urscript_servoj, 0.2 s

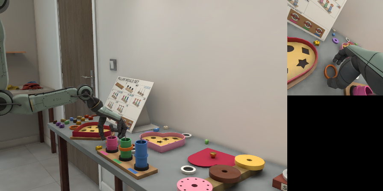R joints 30 -6 106 -2 -62 3, 484 -216 839, 0 0 -100, 84 -54 0, 63, tips 19 15 148, 31 97 150, 8 98 150, -13 49 80. Torso joints 745. Base. Camera -401 -1114 1262, 77 61 -17, 62 -79 -1
servoj([0.5223, -0.1122, 1.8446, -0.0284, -1.0893, 0.0514])
rq_move(115)
set_thumb([0.019, 0.015, 0.148])
set_index([0.031, 0.097, 0.150])
set_middle([0.008, 0.098, 0.150])
set_ring([-0.013, 0.049, 0.080])
set_torso([0.745])
set_base([0.000, 0.000, 0.0000])

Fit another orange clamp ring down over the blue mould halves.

servoj([0.5226, -0.1143, 1.8046, -0.0283, -1.0447, 0.0526])
rq_move(114)
set_thumb([0.019, 0.016, 0.148])
set_index([0.031, 0.098, 0.150])
set_base([0.000, 0.000, -0.0001])
